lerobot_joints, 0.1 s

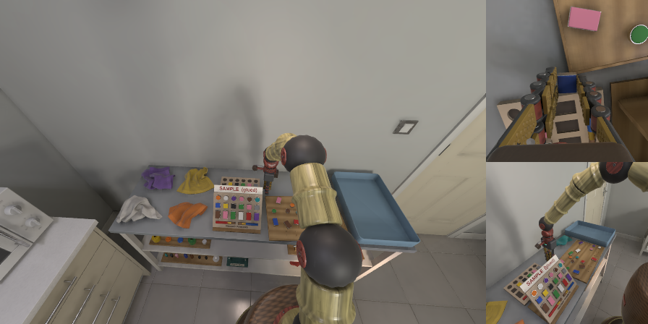R joints 10 32 32 72 0 44 103, 681 -114 874, 0 0 -100, -92 39 0, 25. Torso joints 246. Base. Camera 60 172 1742, 70 -16 -69, -22 -98 0
{"j1.pos": 9.9, "j2.pos": 32.4, "j3.pos": 32.0, "j4.pos": 71.8, "j5.pos": -0.3, "j6.pos": 43.5, "j7.pos": 103.4, "grip.pos": 19, "t1.pos": 246.5, "forward.pos": 0.0, "left.pos": 0.0, "turn_left.pos": 0.0}

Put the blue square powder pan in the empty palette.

{"j1.pos": 5.7, "j2.pos": 36.2, "j3.pos": 29.9, "j4.pos": 67.6, "j5.pos": -0.3, "j6.pos": 46.2, "j7.pos": 106.1, "grip.pos": 15, "t1.pos": 246.5, "forward.pos": 0.0, "left.pos": 0.0, "turn_left.pos": 0.0}
